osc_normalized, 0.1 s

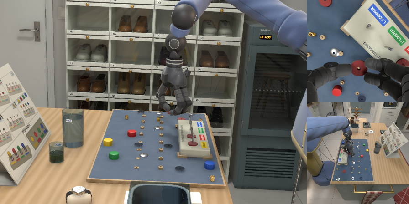R 601 -207 99, 1 -1 -100, -69 72 -1, 23, tips 0 -23 158, 15 22 160, -15 23 160. Camera 563 1376 610, 6 -96 -29, -100 -8 4

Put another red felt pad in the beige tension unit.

[-0.097, 0.052, 0.010, 0.000, 0.000, 0.000, 0.90, 0.000, 0.000, 0.000, 0.000, 0.000, 0.000, 0.000, 0.000, 0.000]
